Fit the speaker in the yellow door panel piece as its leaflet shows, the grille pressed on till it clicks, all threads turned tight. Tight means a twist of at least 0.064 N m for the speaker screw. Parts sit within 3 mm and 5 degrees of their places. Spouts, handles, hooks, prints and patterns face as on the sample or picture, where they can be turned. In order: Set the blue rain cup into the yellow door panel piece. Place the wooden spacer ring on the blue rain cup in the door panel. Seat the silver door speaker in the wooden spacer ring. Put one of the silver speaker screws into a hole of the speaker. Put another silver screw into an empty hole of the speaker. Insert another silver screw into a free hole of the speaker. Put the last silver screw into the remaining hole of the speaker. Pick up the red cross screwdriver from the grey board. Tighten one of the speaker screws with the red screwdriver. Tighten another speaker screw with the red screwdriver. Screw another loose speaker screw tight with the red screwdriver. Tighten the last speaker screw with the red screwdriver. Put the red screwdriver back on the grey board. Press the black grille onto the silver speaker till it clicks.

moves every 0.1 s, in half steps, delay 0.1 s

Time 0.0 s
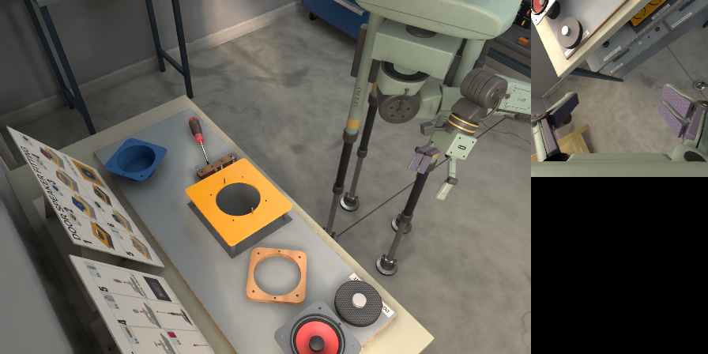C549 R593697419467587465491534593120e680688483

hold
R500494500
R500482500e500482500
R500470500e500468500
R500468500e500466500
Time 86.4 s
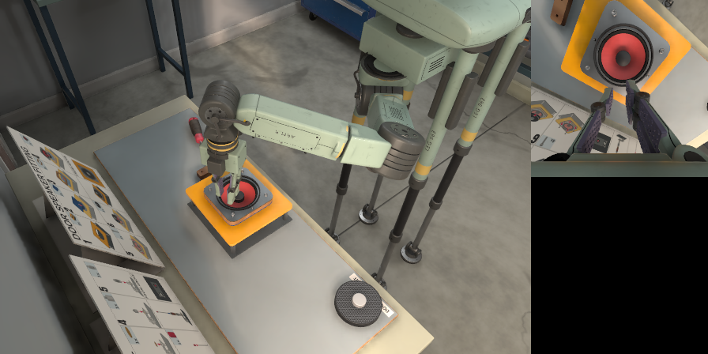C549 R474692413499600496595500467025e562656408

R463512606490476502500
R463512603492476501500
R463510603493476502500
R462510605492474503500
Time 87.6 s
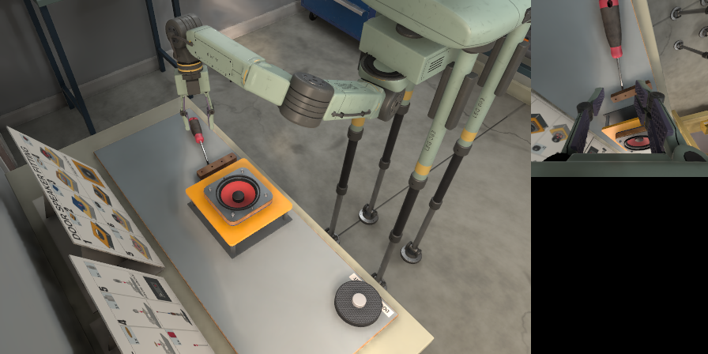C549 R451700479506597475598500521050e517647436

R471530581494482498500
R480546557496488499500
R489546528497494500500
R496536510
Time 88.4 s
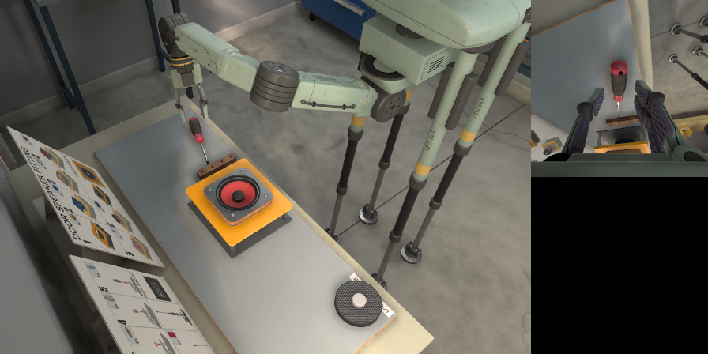C549 R445711498511595471594500534050e503652452

R500508500
R501518498
R500528497500502500500
R498530499
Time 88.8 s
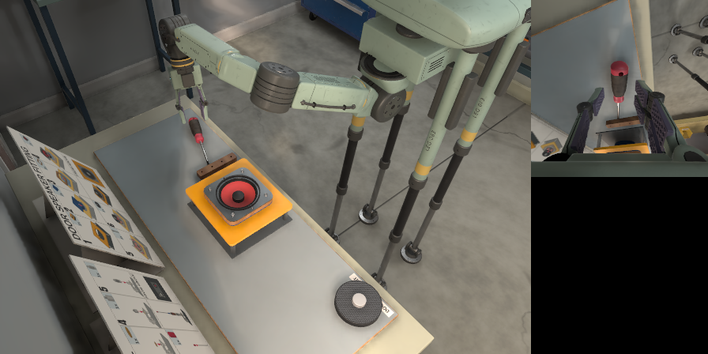C549 R445712498511595471594500535050e503652452

R500528500500502500500
R500526500
R500522500
R500518500
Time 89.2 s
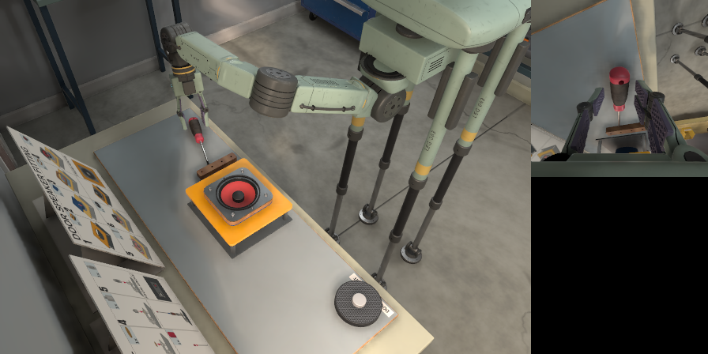C549 R445718498510595471594500533050e502655451

R500510500
hold
hold
R500500500500500500478
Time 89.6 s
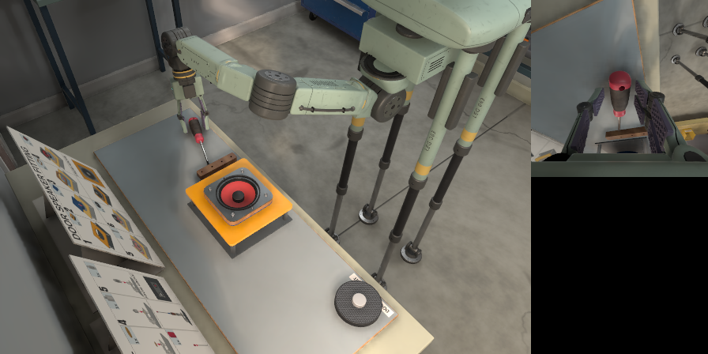C549 R445720498510595471594500533050e501656451

hold
hold
hold
hold
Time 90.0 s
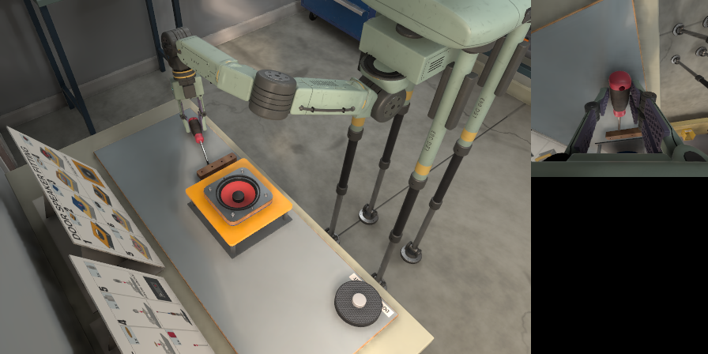C549 R445720498510595471594500533031e501656451

hold
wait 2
R500486500
R500470500
R500448500
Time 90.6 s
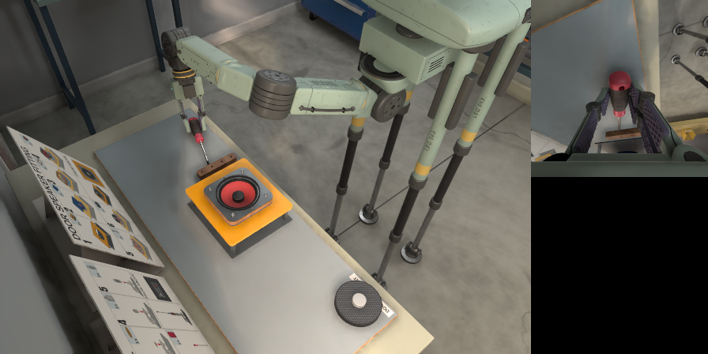C549 R445720498510595471594500533031e502656451

R500434500504498501500
R503428497514492505500
R505434494525486511500
R508448491537482516500e545500433
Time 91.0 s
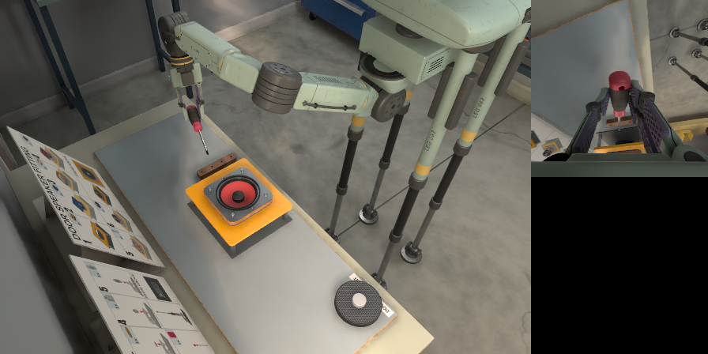C549 R445707498509597476594500535031e505651450

R511464491541480520500e549532413
R509472489544478523500e556544408
R509474489544478525500
R509472489541478526500
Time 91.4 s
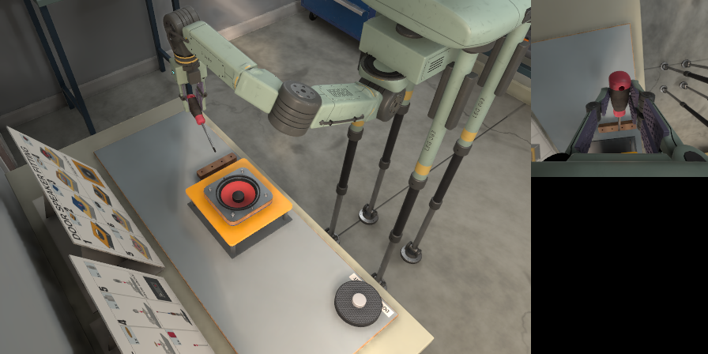C549 R447699496497600504587501548031e515655433

R509470489540478527500
R509470489540478530500
R509472489539478531500
R508470488539478531500
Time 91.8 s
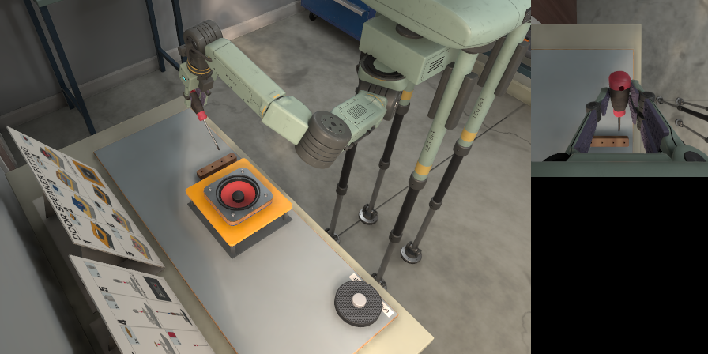C549 R449693494474592531579501562031e530663417

R508470488536478534500
R508470488535478536500
R509468487534478537500
R509468487531478538500
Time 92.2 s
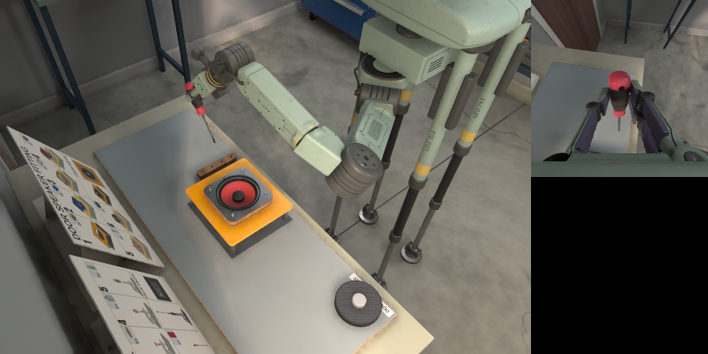C549 R450687491447571547567501574031e547675406

R509470487530478539500e569574478
R509474489527480539500
R506480490521484534500
R507496492516488524500
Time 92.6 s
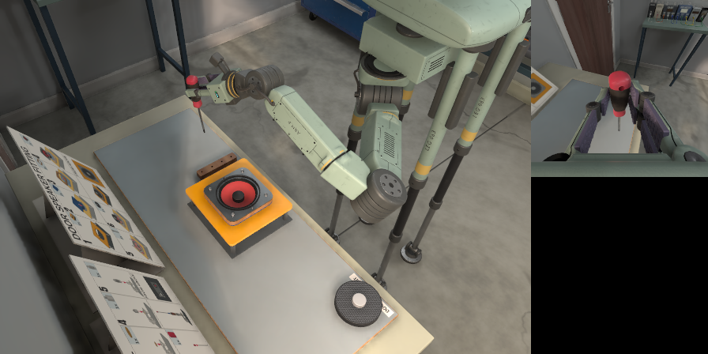C549 R452680488424542549555500584031e561689402

R504510495509494514500
R501522498505496507500
R500526500
R502528501
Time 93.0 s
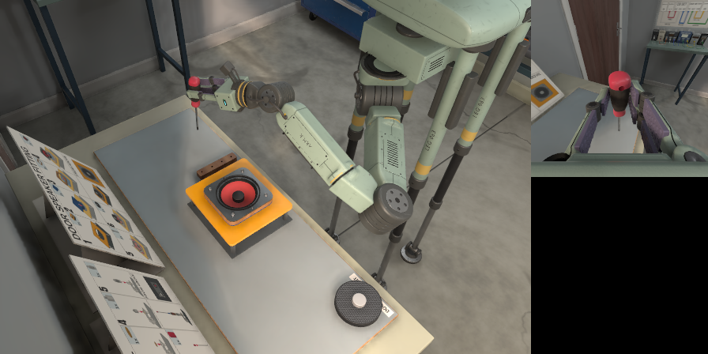C549 R453681487417528547549500587031e566699402

R501526498
R500526500
R500520500
R500512500
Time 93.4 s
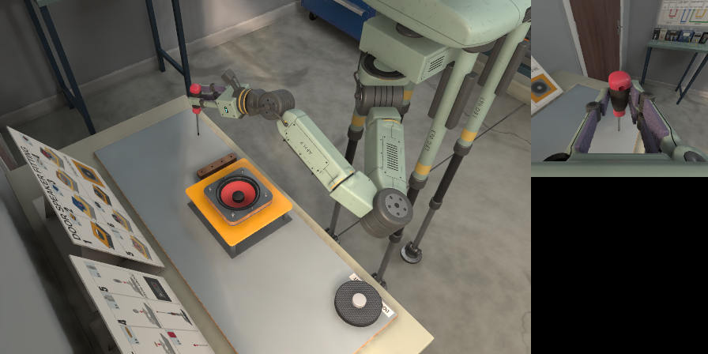C549 R453687487416528547549500587031e567704402

hold
hold
R497506500497500495500
R497506500494500489500
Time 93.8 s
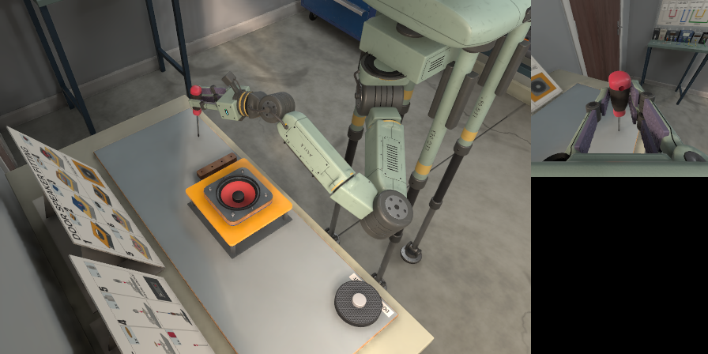C549 R453688487416528547549500587031e567705403

R496508502487500481500
R495510503484500473500
R493512502482500466500
R492514503481500464500e457400507
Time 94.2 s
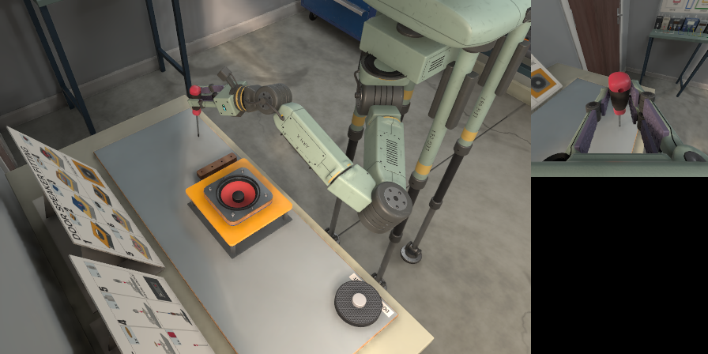C549 R453688487420539545549501587031e564695402

R492514503479500463500
R493516505479500460500
R492518506479500460500
R492520506480500462500
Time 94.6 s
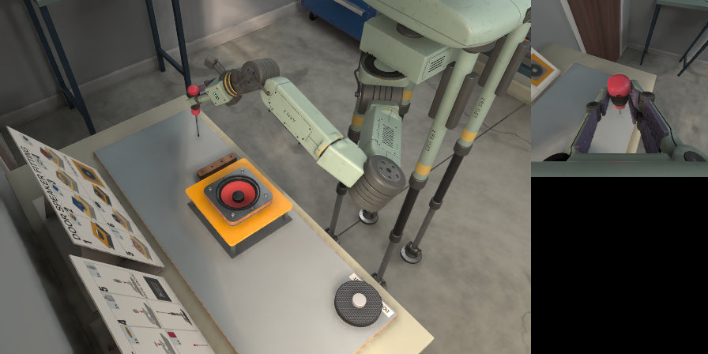C549 R451687488431562538549501587030e555676404

R492522503480500462500
R492522503479500460500
R492524503477500459500
R493526505477500459500
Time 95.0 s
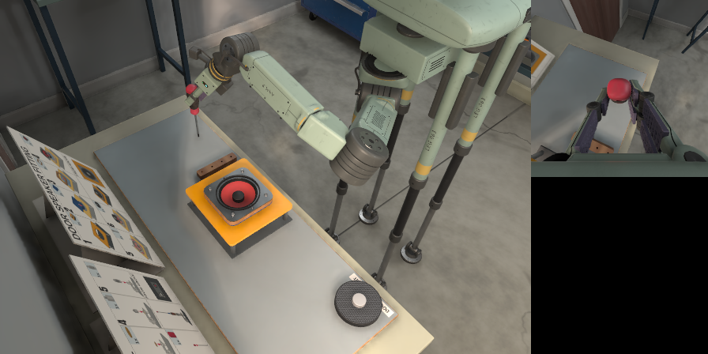C549 R450687489448581529549500587030e544662411

R493528505479500460500e428470549
R492530503478500462500e420492549
R492532503477500459500e421492554
R492534503479500460500
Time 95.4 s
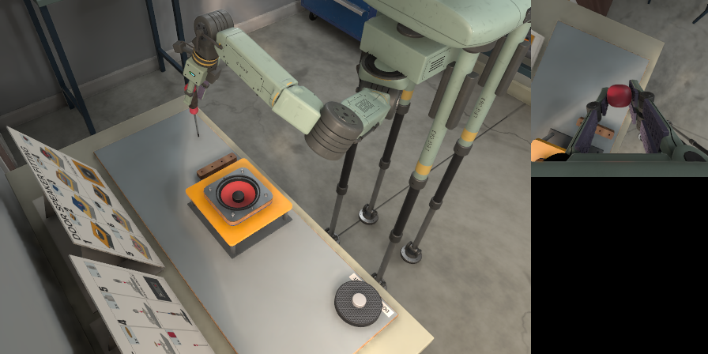C549 R448687490469594517550500587030e530655420

R492532503479500463500
R493530502481500467500
R497524500485500474500
R498524499489500482500
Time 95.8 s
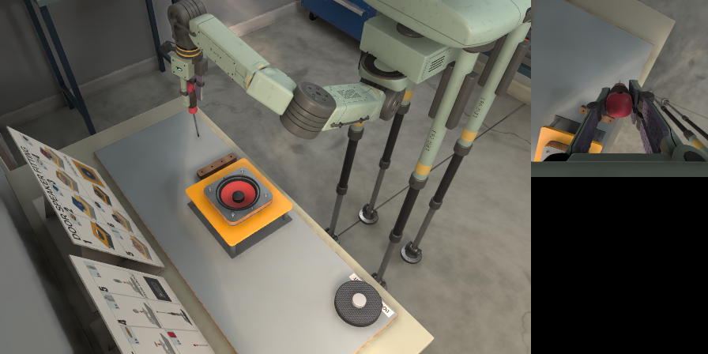C549 R446689491492600504549500587030e518651432

hold
R500520500497500495490
R500518500498500496490
R500518500500500497490
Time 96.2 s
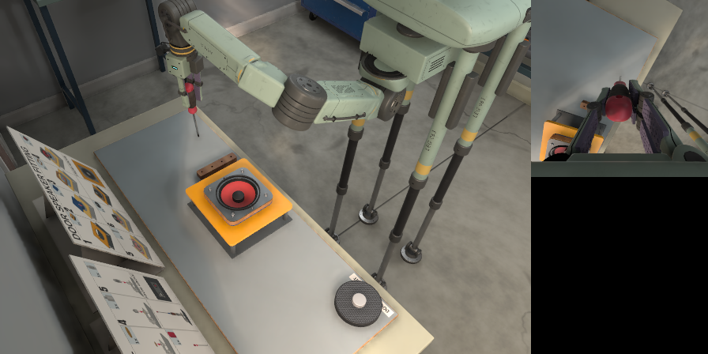C549 R446689491499600500549501587029e515650436

R501518498500500497500
hold
hold
hold
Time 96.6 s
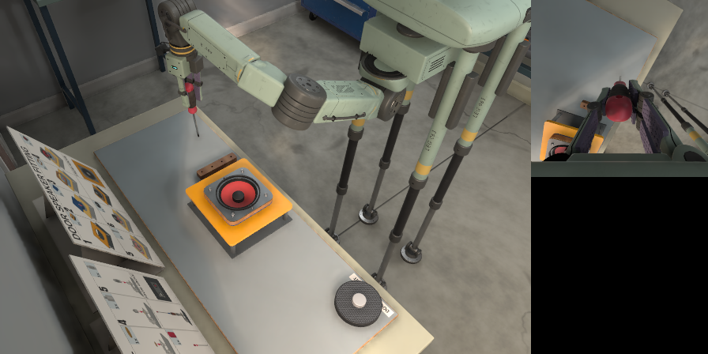C549 R446689491499600500549501587029e515650436

hold
R501508498
R500498500
R500486500
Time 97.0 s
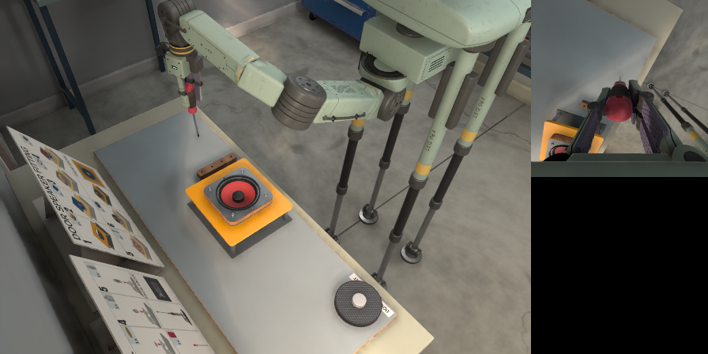C549 R446689491499600500549501587029e515650436

R500478500
R502480501
R500492500
hold
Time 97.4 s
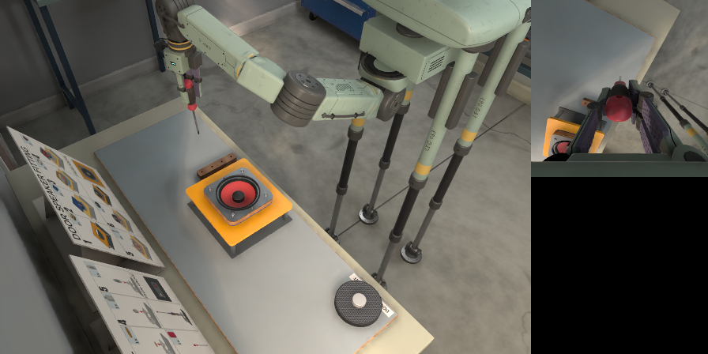C549 R446686491500600499549500587029e515648437

hold
R515488492502488507500
R528476480504472514500
R537456466502448513500e547492461
R538442456503428505500e546486471
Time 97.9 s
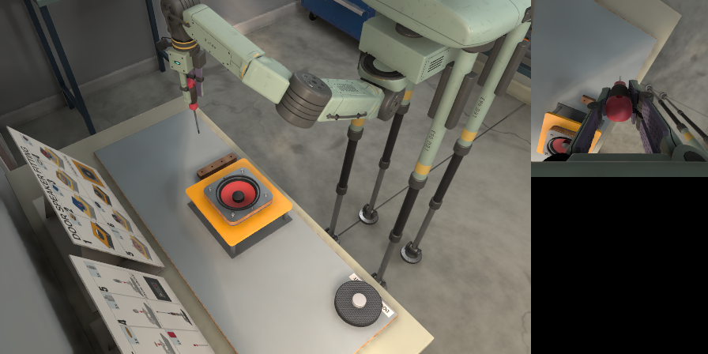C549 R448684489495600500541502591029e520646434

R543442442504412501500e551484472
R553448427504402501500e563482467
R560456417504398501500e577476466
R562462414503396500500e577482466
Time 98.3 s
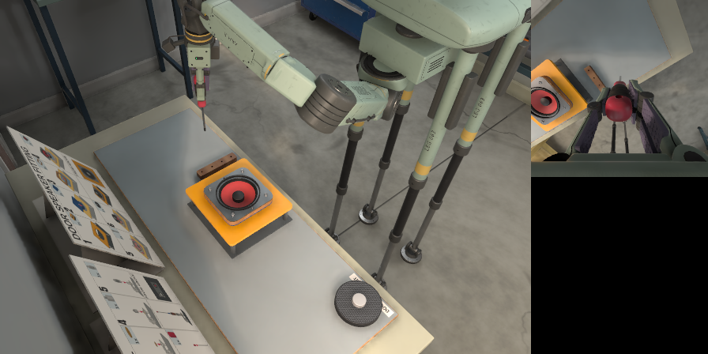C549 R458673477491600499483499598029e531644427

R563470412506394500500e576494465
R562482414506398500500
R561494412507402498500
R559498414507402498500e582498479
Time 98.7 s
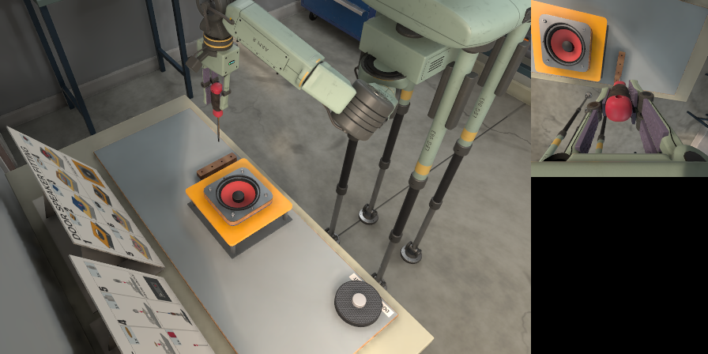C549 R470667459492600497421495561029e548641419

R557500417507404498500e568512477
R549502426505414497500e560506486
R539500444503436497500
R526500464501458498500
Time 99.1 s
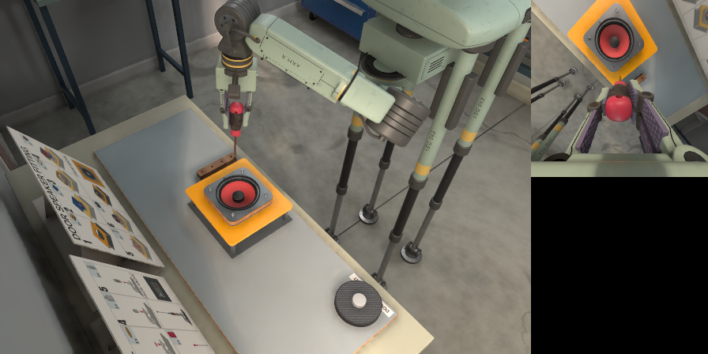C549 R482667442495600498400495497029e564641415

R512500484501480498500
hold
hold
hold
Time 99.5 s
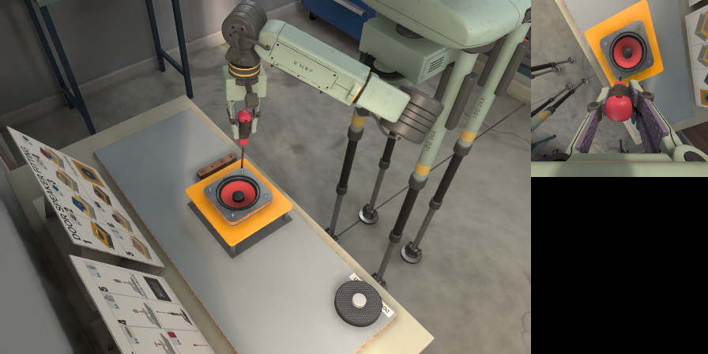C549 R485667437496600498403496478029e568640415

R500504500
R500510500
R500512500
R500512500499508502500
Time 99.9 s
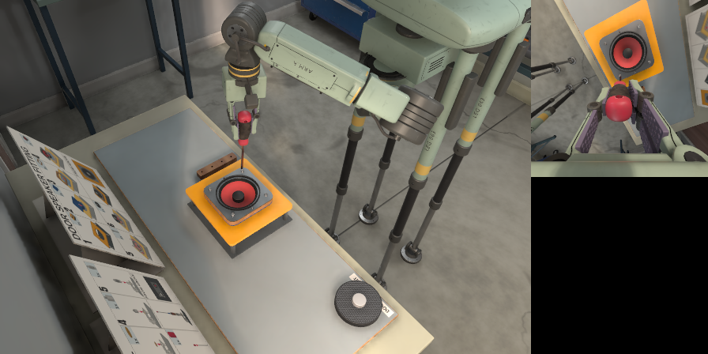C549 R485668437496600498403496478029e568640415

R502508501496546502500
R499506502493588502500
R497506500492614503500
R498506499492622503500e487544478
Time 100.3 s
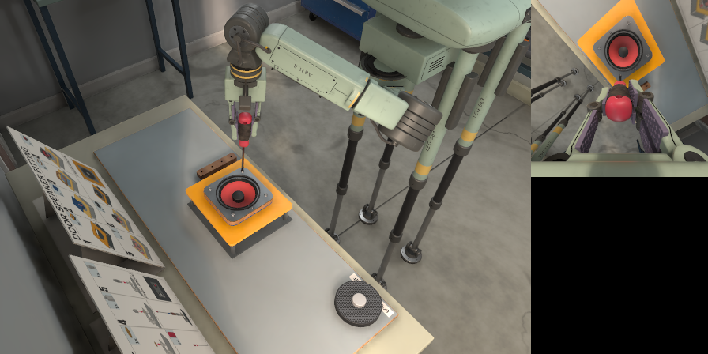C549 R486669437495600496401495509029e567644413

R498506499492622503500e498532485
R498506499493622502500e508516491
R498506499492624503500e514504496
R500506500492626503500e512508495
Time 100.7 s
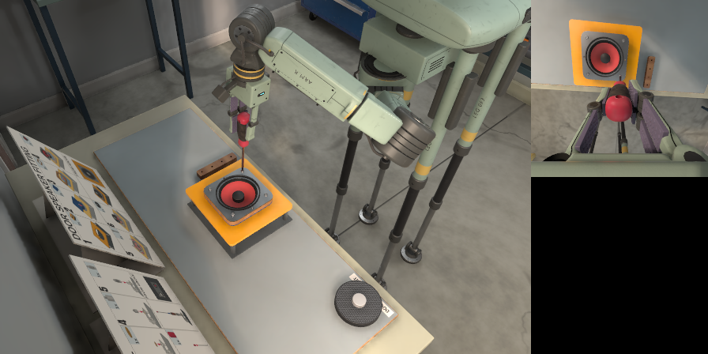C549 R485669437490600497442497582029e566650410

R500506500492622503500e505512494
R500504500492624503500e505506497
R498504499493624502500e504504498
R498504499493624502500e497508497
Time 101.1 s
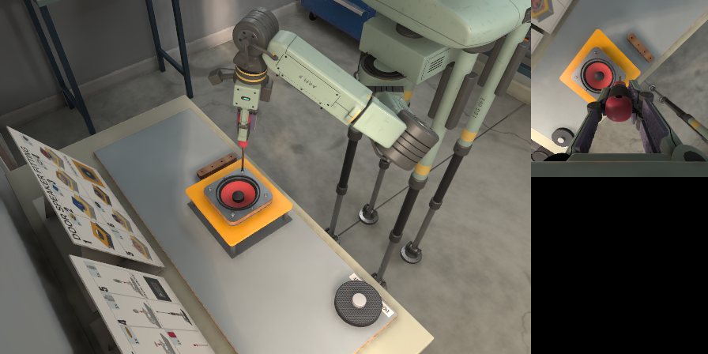C549 R486669437488599501527502596029e568651409

R500504500490624502500e496504499
R500504500492624503500e497500500
R500504500492622503500e493502499
R498504499490624502500e490500499
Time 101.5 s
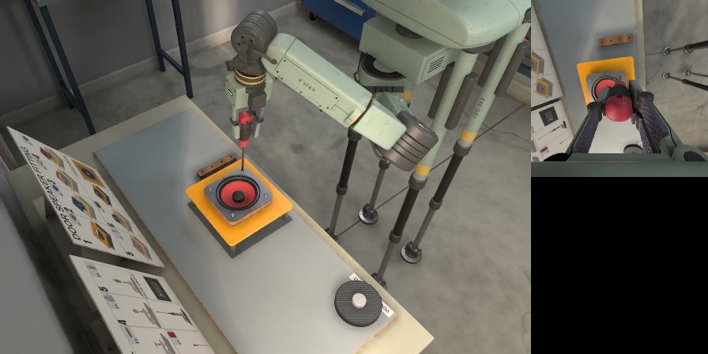C549 R486669437489599506591507540029e567652409

R498504499490624502500e490496502
R498504499492622503500e489496504
R498504499492622503500e489498504
R498504499490622502500e490492505
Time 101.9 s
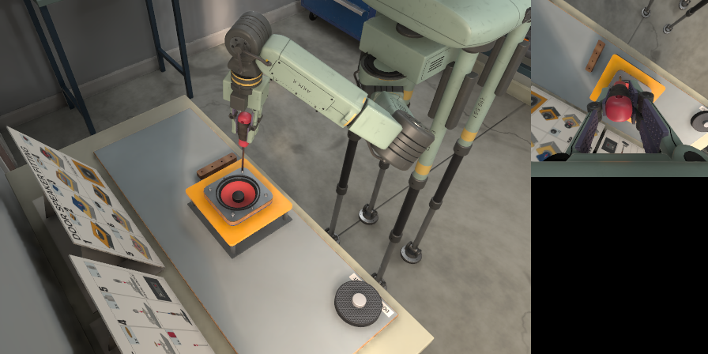C549 R486669437494600508588509454029e565652409

R500504500490624502500e489500501
R500504500492614503500e493496502
R498504499495576503500
hold
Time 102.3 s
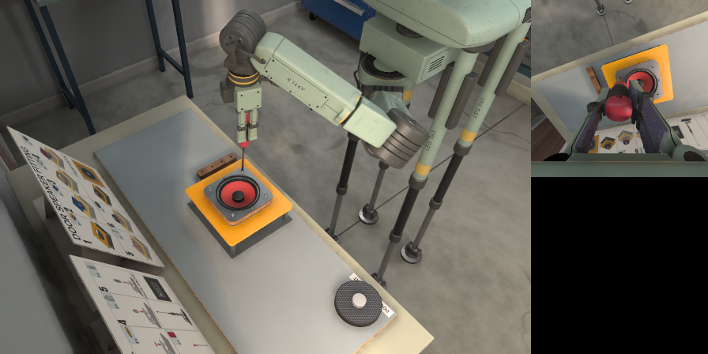C549 R486669437498600505523505403029e563651410

hold
hold
R500494500501460498500e515476510
R500486500504418498500
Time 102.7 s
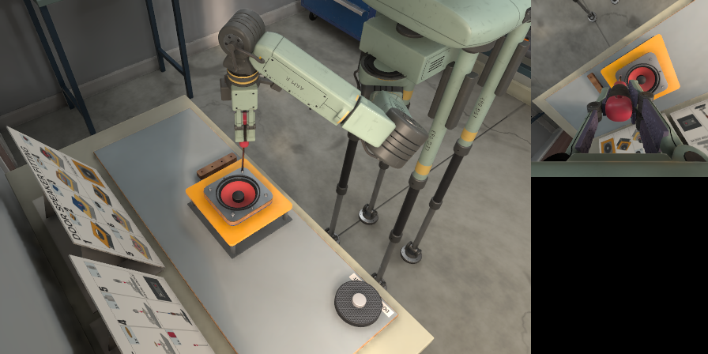C549 R486669437498600505510505401029e562651410

R500484500507388498500
R502492501507380498500
R500500500508376497500e532472515
R500500500510374498500e521494503
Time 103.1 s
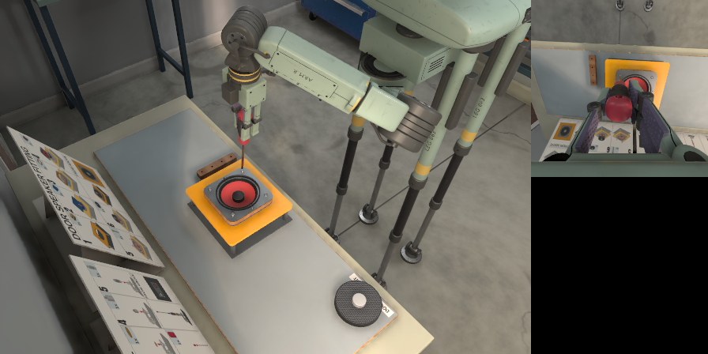C549 R485667437496600507572508431029e569642414

R500500500510378498500e515502498
R501500498508376497500e515502498
R500500500508374497500e511502499
R499500502507378498500e507504498
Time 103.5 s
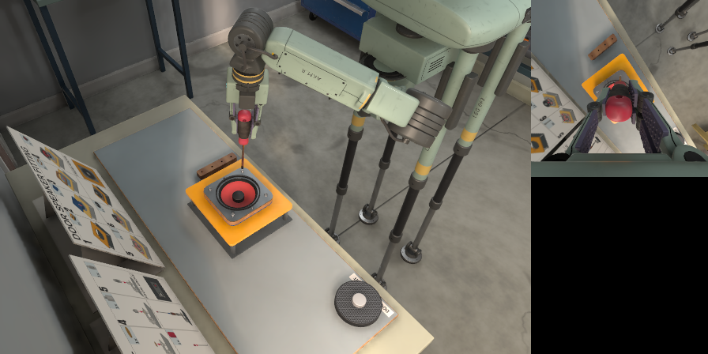C549 R486667437491599507599508514029e573641414

R500500500508374497500e503504497
R502500501508374497500e503500500
R500500500508376497500e502498501
R500500500507378498500e499496502
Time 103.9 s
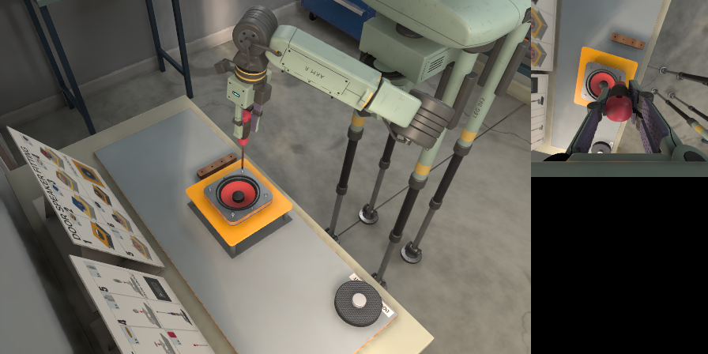C549 R485667437488599503551504586029e574642414

R500498500508374497500e494498500
R500500500508374497500e492500501
R500500500508376497500e487502499
R500500500507376498500e487498502
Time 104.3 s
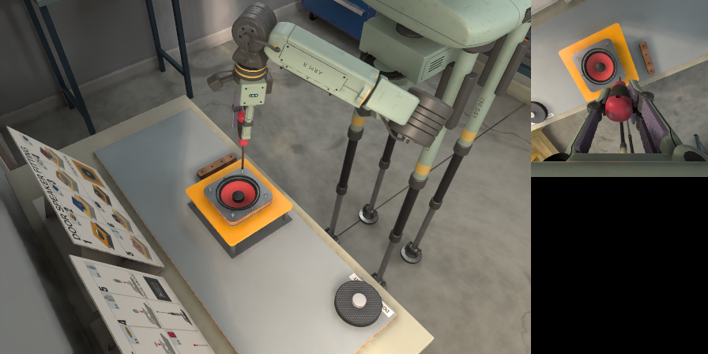C549 R486667437489599498465498594029e572641414

R500500500507372498500e487498502
R500500500508374497500e489494504
R500500500510376498500e487496502
R500500500507384498500e492496503
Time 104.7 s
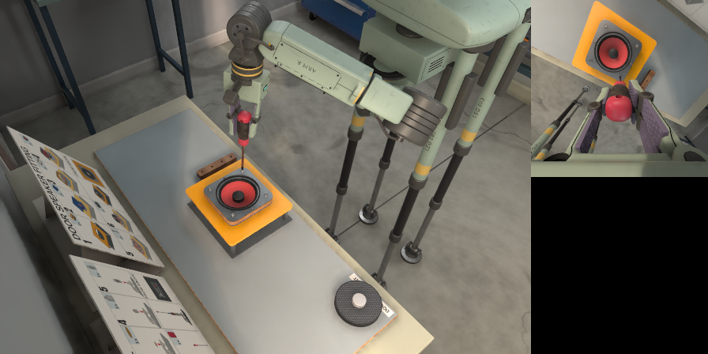C549 R485668437494600496405495531029e570641415

R500500500504426498500
R500498500501472498500
hold
R500500500
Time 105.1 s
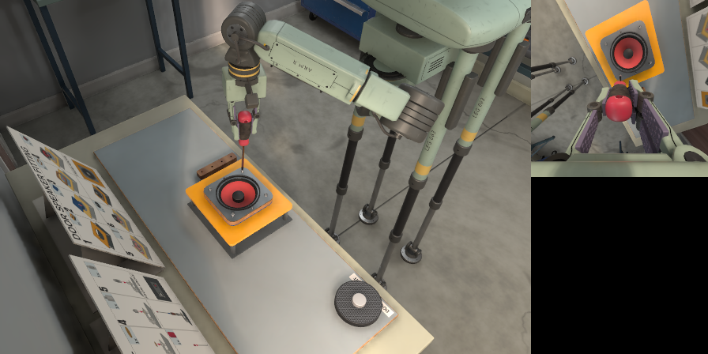C549 R485668437497600497403496476029e569639416

R500502500
R499508502
R499514502500506500500
R500510500499548502500e493532481
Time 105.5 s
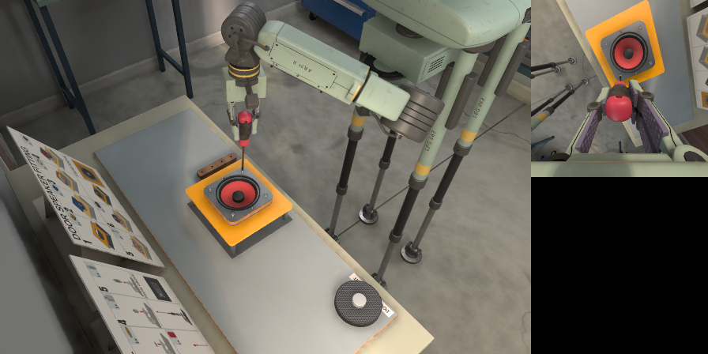C549 R485668437497600497403496476029e569640416

R500506500495594503500e485552471
R498506499493616502500
R498506499493622502500e492542479
R498506499492626503500e502528486
